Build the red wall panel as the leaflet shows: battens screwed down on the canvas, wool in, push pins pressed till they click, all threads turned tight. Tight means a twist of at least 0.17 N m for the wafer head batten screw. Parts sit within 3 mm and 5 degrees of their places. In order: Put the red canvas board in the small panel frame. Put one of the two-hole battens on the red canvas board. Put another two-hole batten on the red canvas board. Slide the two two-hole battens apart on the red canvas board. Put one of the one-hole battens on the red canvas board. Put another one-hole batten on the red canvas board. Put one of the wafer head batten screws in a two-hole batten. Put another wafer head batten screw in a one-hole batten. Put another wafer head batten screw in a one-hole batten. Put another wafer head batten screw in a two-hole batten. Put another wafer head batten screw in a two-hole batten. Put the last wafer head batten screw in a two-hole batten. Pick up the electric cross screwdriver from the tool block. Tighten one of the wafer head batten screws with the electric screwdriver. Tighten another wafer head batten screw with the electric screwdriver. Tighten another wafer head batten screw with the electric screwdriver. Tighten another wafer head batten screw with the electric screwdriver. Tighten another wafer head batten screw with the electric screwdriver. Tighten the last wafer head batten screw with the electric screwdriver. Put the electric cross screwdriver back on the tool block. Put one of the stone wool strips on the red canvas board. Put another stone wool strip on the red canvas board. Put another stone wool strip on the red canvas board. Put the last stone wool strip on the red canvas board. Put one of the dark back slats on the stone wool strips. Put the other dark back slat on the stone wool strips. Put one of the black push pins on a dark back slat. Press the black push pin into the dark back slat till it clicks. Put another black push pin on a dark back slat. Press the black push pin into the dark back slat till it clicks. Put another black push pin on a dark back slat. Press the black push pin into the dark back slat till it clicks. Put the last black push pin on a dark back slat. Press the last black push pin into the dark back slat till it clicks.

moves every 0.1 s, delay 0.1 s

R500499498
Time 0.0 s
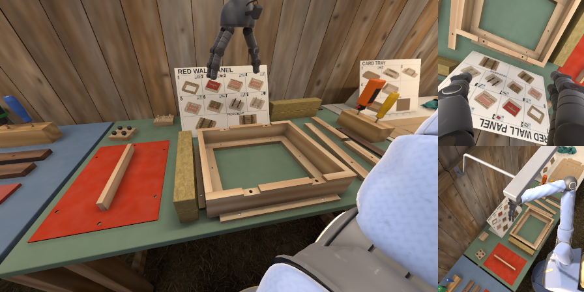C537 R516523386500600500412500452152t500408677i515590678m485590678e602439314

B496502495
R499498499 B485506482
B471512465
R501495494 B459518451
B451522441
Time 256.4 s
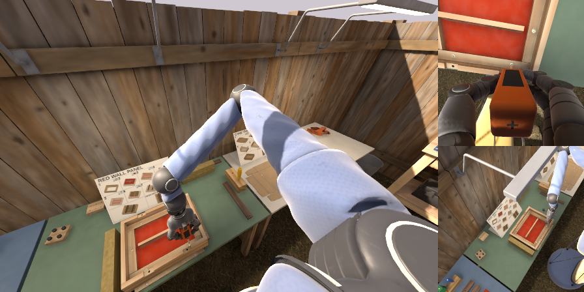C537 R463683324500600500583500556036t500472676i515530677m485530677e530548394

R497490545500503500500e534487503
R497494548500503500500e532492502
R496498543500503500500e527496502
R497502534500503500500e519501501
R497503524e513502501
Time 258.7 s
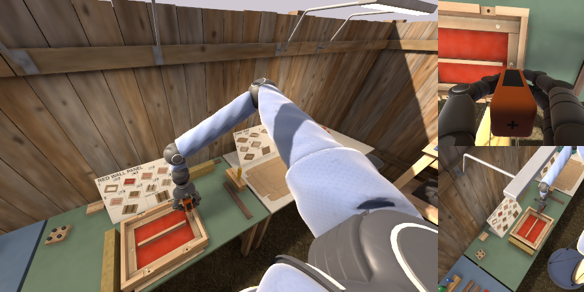C537 R459685356500600500587500549036t500472676i515530677m485530677e545547395

R500501499
R499502498
R499502498
R500503499
R500504499
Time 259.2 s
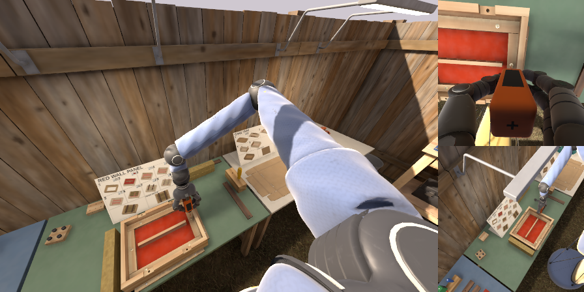C537 R459686357500600500587500549036t500472676i515530677m485530677e545548396

R500505499
R500506498
R500506498
hold
R500506498
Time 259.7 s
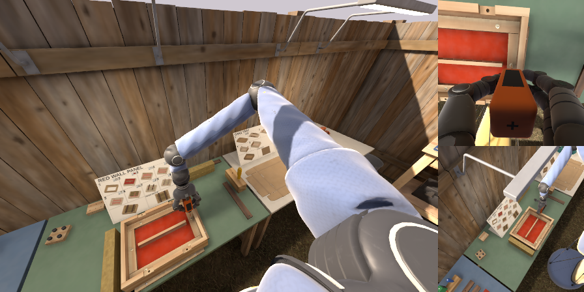C537 R459686357500600500587500549035t500472676i515530677m485530677e544548396

R501506498
R501506498
hold
R500506498
hold
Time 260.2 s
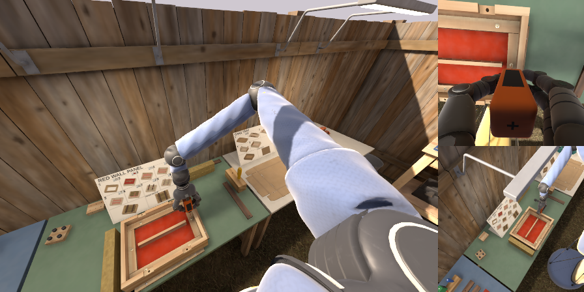C537 R459687357500600500587500549035t500472676i515530677m485530677e544549396

hold
R500505499
R500505499
R501505498
R501505498
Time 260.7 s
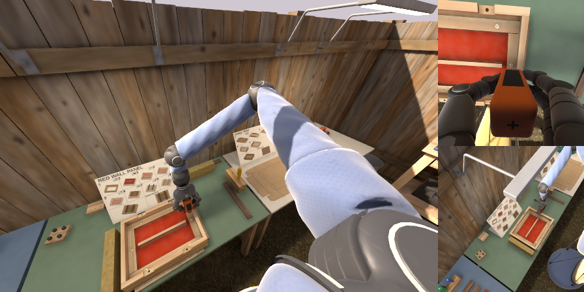C537 R459687357500600500587500549035t500472676i515530677m485530677e544549396

R500505498
R500505498
hold
R500505498
hold
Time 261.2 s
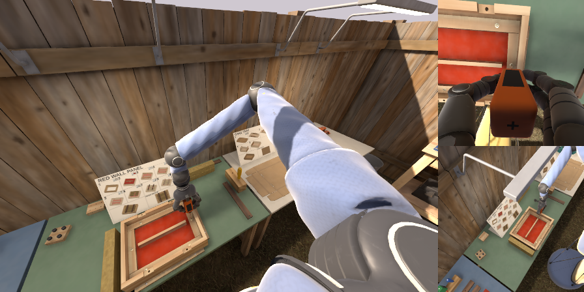C537 R459688357500600500587500549035t500472676i515530677m485530677e544550396

Re501503500
R500504499
R500505499
hold
hold
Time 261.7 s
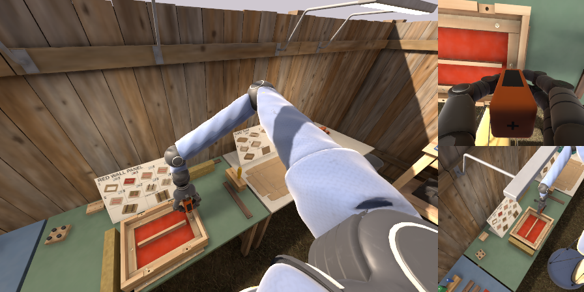C537 R459687357500600500586500550036t500472676i515530677m485531677e544548396

R500506498
hold
hold
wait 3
R501505498500499500500
R501504498500496501500
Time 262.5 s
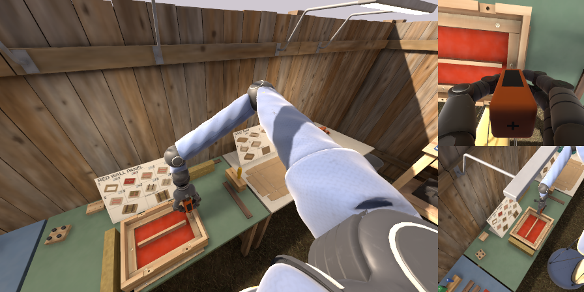C537 R459687357500600500585500552035t500472676i515530677m485531677e544548396

R500502498500497501500
R500499498500498500500
R500496498
R500490498
R500480498
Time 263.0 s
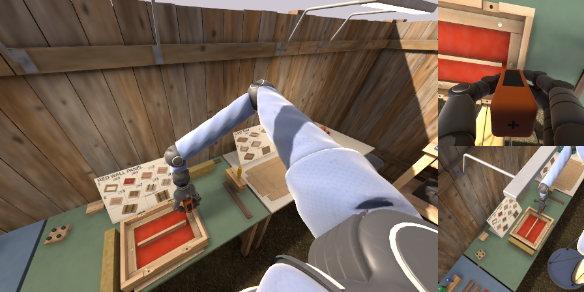C537 R460686356500600500583500556036t500472676i515530677m485531677e545547395

R500471499
R502462502
R506458508e519472497
R519470524e535479497
R532488541500501500500e551491497
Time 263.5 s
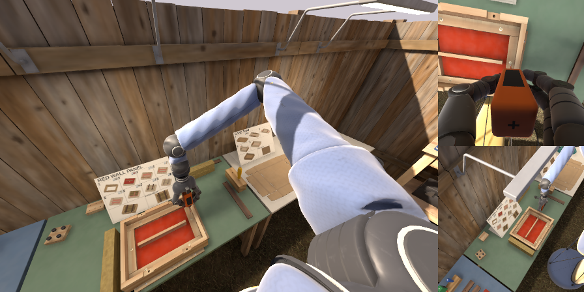C537 R462670359499600500583500556036t500472676i515530677m485530677e554536394

R541498550499502500500e556499495
R542499552e552500493
R541498551500502499500e548500492
R541497551501502499500e545500491
R540497550e542502491
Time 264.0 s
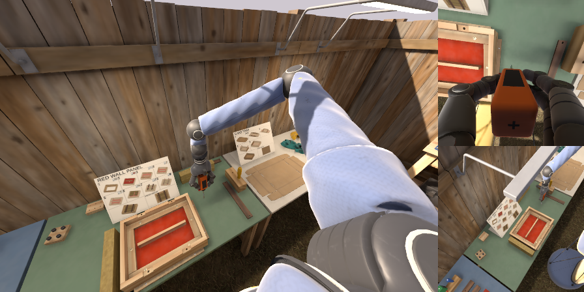C537 R484669389500600499585501553036t500472676i515530677m485530677e581534390

R540498550501501500500e537504491
R541498551501502500500e534503490
R541498551e527503491
R541498551501502499500e524503492
R540497551e521502493
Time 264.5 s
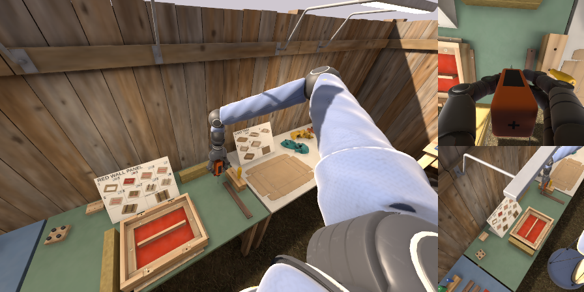C537 R505669416500600499586501551036t500472676i515530677m485530677e598535385

R539497548e517503494
R537497545501502500500e511503496
R531498538
R525499532
R516503521
